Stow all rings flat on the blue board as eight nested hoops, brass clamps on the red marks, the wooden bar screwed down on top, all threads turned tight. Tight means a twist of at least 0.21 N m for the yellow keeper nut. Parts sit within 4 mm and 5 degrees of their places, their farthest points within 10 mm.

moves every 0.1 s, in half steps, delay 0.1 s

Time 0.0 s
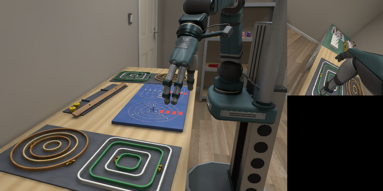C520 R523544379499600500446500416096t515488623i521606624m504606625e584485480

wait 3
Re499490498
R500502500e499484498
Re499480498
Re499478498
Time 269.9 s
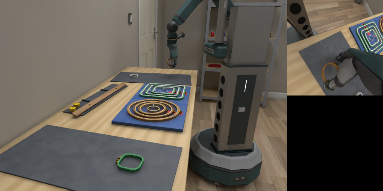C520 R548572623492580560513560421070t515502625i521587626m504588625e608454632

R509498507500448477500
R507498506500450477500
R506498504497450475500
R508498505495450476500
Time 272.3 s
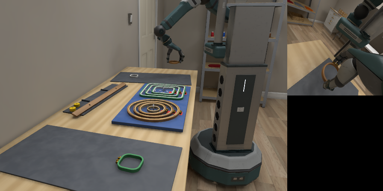C520 R553571629499599511600500507070t515502625i521587626m504588625e595468635

B500500440
B500500449
B500500464
B500500483
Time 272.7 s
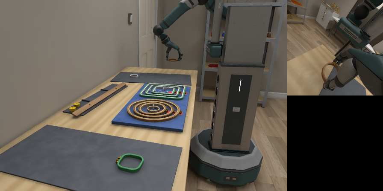C520 R554571652502599511599500487070t515502625i521587626m504588625e597468647

B498500496
R500498496 B493500501
B487500500
B481500500
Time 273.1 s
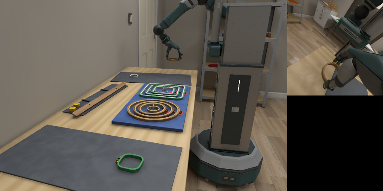C520 R555571654502599511599500484070t515502625i521587626m504588625e597468648

R499500498 B475500499
B470500498
B465500497
B459500497
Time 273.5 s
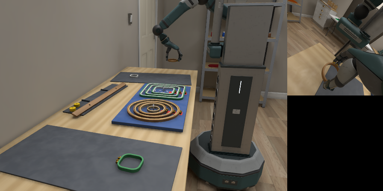C520 R553571644502599511599500484070t515502625i521587626m504588625e595468638

B454500496
B450500496
B446500496
B442500496
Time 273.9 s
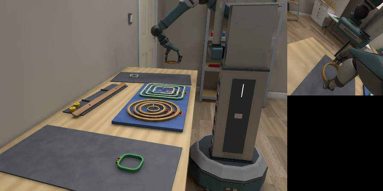C520 R549571626502599511599500483070t515502625i521587626m504588625e592468620

B438500496
B434500495
B432500495
B430501495
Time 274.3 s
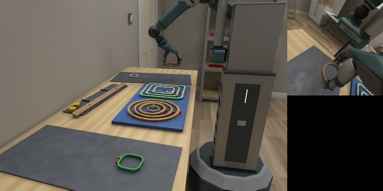C520 R544571602502599511598500482070t515502625i521587626m504588625e587468595

B428501495
B426500496
B426500497
B425500495
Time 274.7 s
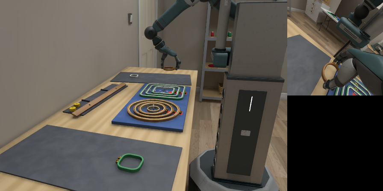C520 R538571573502599511598500480070t515502625i521587626m504588625e580468566

B426501494
B426501494
B427501496
B428500497
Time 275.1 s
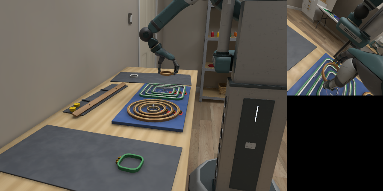C520 R531571544503599511598500479070t515502625i521587626m504588625e573468536

B430500497
B433500495
B436500495
B438500495
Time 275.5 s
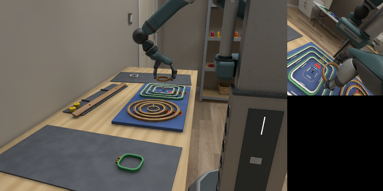C520 R524571515503599511597500478070t515502625i521587626m504588625e566468507

B441500496
B446500496
B450500496
B455500496
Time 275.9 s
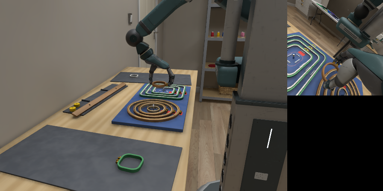C520 R519571494503599511597500477070t515502625i521587626m504588625e560468483

Rt502515500i499491500 B460500497
B465500498
B470500498
B476500498
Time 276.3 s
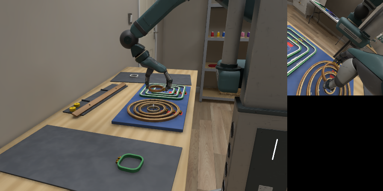C520 R514571476503599511597500476070t516502625i521587626m504588625e556468467

B482500499
Rt499516500 B487500499
B493500500
hold
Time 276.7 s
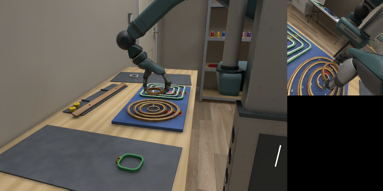C520 R512571469503599511597500475070t516502625i521587626m504588625e553468459

hold
hold
hold
hold
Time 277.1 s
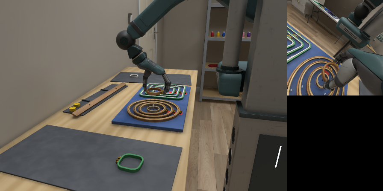C520 R511571468503599511597500475070t515502625i521587626m504588625e553468458

hold
hold
hold
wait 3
R500510500
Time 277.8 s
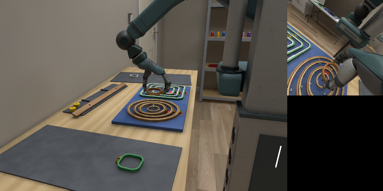C520 R511571468503599511597500475070t515502625i521587626m504588625e553468458

R500524500
R497544499
R497556499
R497554499501502502500
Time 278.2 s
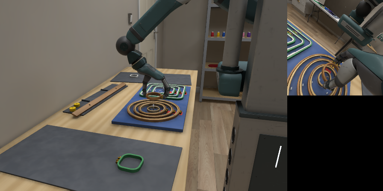C520 R511578468503599511597500475070t515502625i521587626m504588625e551471458

R500544500
R500534500500500500500
R500528500
R500522500
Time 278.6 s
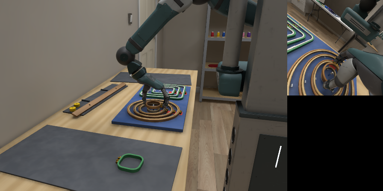C520 R511587468503599511597500475070t515502625i521587626m504588625e548477459

R502514499t500512500i500493500m500495499
Rt500504500i500498500m500498500
Rt500499500i500501500m500501500
Rt500497500i500503500m500503500
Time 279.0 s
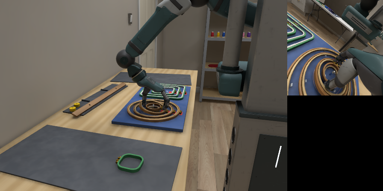C520 R511589468503599511597500475071t515502624i521588625m504588625e547479459

Rt500496500i500504500m500505500
hold
Ri500504500
Rt501496500i500504500m500505501
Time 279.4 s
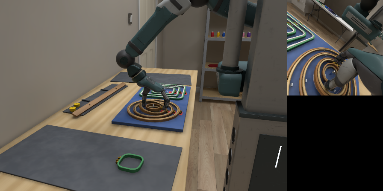C520 R511589468503599511597499475074t515500625i521590626m504589625e547479459

Rt501495500m500506501
Ri500505500m500507501
Rt500494499m500507501
R501492497t500493499i500505500m500508501
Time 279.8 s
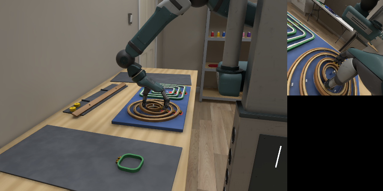C520 R511589468503599511597500475075t516500626i521590626m504589625e547479459

R499482498t499498498i501499499m500496501
R496482500t500494498i501492499m500489500
R492488501497498499500t500496499i500491499m500489499
R492494501i500489500
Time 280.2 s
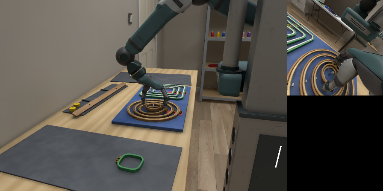C520 R510587468503599511597500475076t515497624i521589625m504587626e547477459

Ri500494500m500499499
R498508501i500495500m500499500
R500516500t500508501i500499500m500497500
R500522500t500514502i500496500m500495500
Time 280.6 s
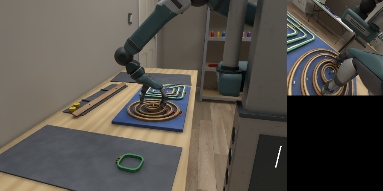C520 R510587468504599510597499476075t515493624i521579625m504587625e547478459

R497522499t500518502i500493499m500492499
R497514499
hold
hold
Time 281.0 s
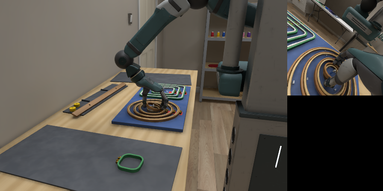C520 R510589468504599510597498476060t515507626i521578625m504587625e546481459

R496496500
R496486500
R497468499
R499450498t500505500
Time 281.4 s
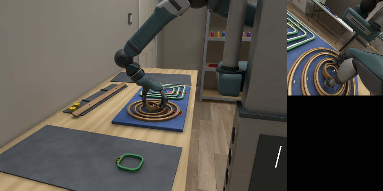C520 R509588468504599510597498476059t516507626i521576625m504586625e546480459

R500440500t500505500m501492499
R500440500t500503499i500499500m501493499
R500454500t500501500i500501501m500495500
R502470499t500499500
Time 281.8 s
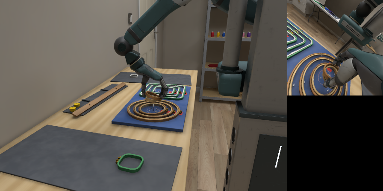C520 R509575468503599510597499476059t515505625i521575625m504585625e550473459

R500486500t500497500i500503501
R500496500i500501500
hold
Rt499500499i500501499
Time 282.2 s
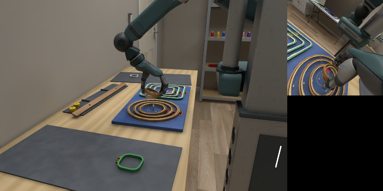C520 R509573468504599510597499476063t515501625i521577625m504583626e551470458

Rt499499500i500501500
hold
Rt500499500
hold
Ri500501500
